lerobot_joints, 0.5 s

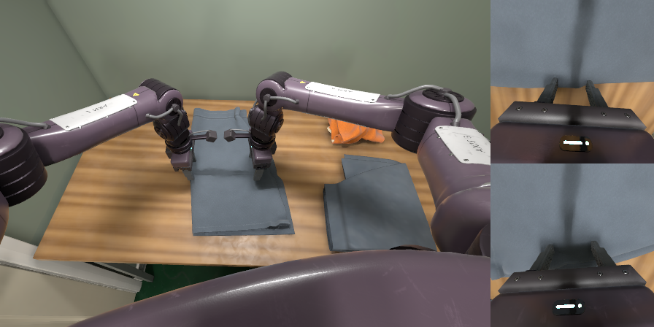R joints 66 35 -85 82 -74 -14 49, 504 -147 854, 1 10 -99, 99 -11 0, 74. L joints 78 10 -103 60 -69 -1 37, 548 47 850, 0 -4 -100, -97 23 -1, 55. Torso joints 797. Base. Head -14 57. Camera 125 -18 1494, 52 -13 -84, -25 -97 0
{"right_j1.pos": 66.4, "right_j2.pos": 35.1, "right_j3.pos": -84.8, "right_j4.pos": 81.9, "right_j5.pos": -73.5, "right_j6.pos": -14.0, "right_j7.pos": 49.1, "right_grip.pos": 67, "left_j1.pos": 77.7, "left_j2.pos": 10.2, "left_j3.pos": -102.9, "left_j4.pos": 59.8, "left_j5.pos": -68.9, "left_j6.pos": -1.4, "left_j7.pos": 37.3, "left_grip.pos": 50, "t1.pos": 797.0, "forward.pos": 0.0, "left.pos": 0.0, "turn_left.pos": 0.0, "pan.pos": -14.4, "tilt.pos": 57.3}

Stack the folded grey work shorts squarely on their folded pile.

{"right_j1.pos": 68.5, "right_j2.pos": 35.2, "right_j3.pos": -88.2, "right_j4.pos": 82.0, "right_j5.pos": -74.8, "right_j6.pos": -14.5, "right_j7.pos": 54.3, "right_grip.pos": 56, "left_j1.pos": 77.8, "left_j2.pos": 8.2, "left_j3.pos": -103.5, "left_j4.pos": 58.0, "left_j5.pos": -69.9, "left_j6.pos": -1.8, "left_j7.pos": 37.7, "left_grip.pos": 50, "t1.pos": 796.1, "forward.pos": 0.0, "left.pos": 0.1, "turn_left.pos": 0.0, "pan.pos": -14.4, "tilt.pos": 57.2}
